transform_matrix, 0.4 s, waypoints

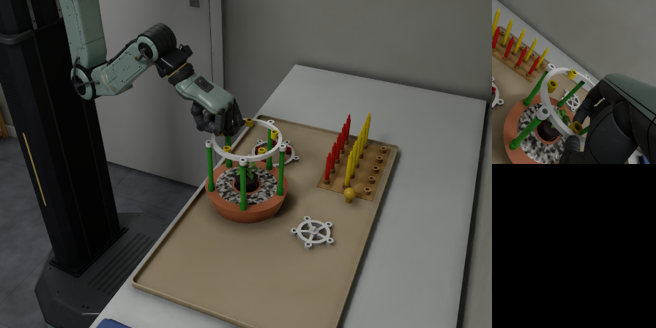R 484 -30 189, 9 -1 -100, 99 7 9, 9, tips 22 36 128, 24 74 131, 8 53 78, -13 51 70. Base. Camera 1055 -924 907, -39 70 -60, 87 49 0
matrix: -0.065 0.994 0.091 0.484 0.998 0.066 -0.013 -0.030 -0.019 0.090 -0.996 0.189; gripper: 0.009; thumb: 0.022 0.036 0.128; index: 0.024 0.074 0.131; middle: 0.008 0.053 0.078; ring: -0.013 0.051 0.070
base: 0.000 0.000 0.000

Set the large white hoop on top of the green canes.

matrix: -0.065 0.995 0.074 0.484 0.998 0.066 -0.015 -0.031 -0.020 0.073 -0.997 0.180; gripper: 0.004; thumb: 0.022 0.038 0.127; index: 0.025 0.069 0.129; ring: -0.014 0.051 0.069
